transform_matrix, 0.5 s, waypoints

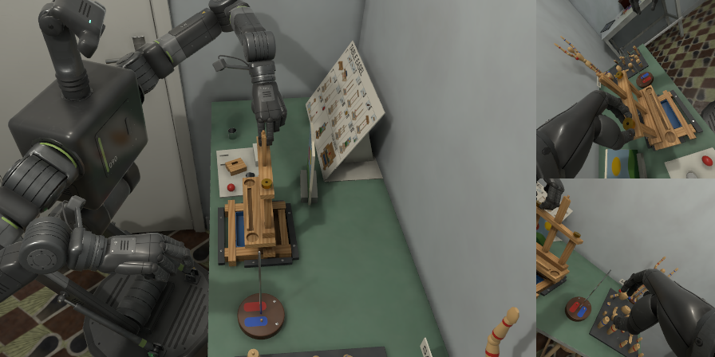R 371 -313 311, 38 18 -91, 82 38 42, 46, tips 15 16 124, 24 77 125, 6 77 125, -10 40 66, -21 39 59. L 419 129 291, 0 1 -100, -48 88 0, 16, tips 15 -32 124, 24 -65 125, 6 -62 125, -10 -42 56, -22 -42 51. Base. Camera 680 -717 1021, -20 68 -71, 96 28 0
right matrix: -0.423 0.821 0.385 0.371 0.906 0.384 0.177 -0.313 -0.003 0.423 -0.906 0.311; gripper: 0.046; thumb: 0.015 0.016 0.124; index: 0.024 0.077 0.125; middle: 0.006 0.077 0.125; ring: -0.010 0.040 0.066; little: -0.021 0.039 0.059
left matrix: -0.875 -0.483 0.001 0.419 -0.483 0.875 0.005 0.129 -0.003 0.004 -1.000 0.291; gripper: 0.016; thumb: 0.015 -0.032 0.124; index: 0.024 -0.065 0.125; middle: 0.006 -0.062 0.125; ring: -0.010 -0.042 0.056; little: -0.022 -0.042 0.051
base: 0.000 0.000 0.000

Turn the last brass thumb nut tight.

right matrix: -0.423 0.821 0.384 0.372 0.906 0.384 0.177 -0.314 -0.002 0.423 -0.906 0.310
left matrix: -0.998 0.068 0.005 0.420 0.068 0.998 0.005 0.130 -0.004 0.005 -1.000 0.291; gripper: 0.002; thumb: 0.015 -0.044 0.121; index: 0.023 -0.058 0.123; middle: 0.006 -0.058 0.123
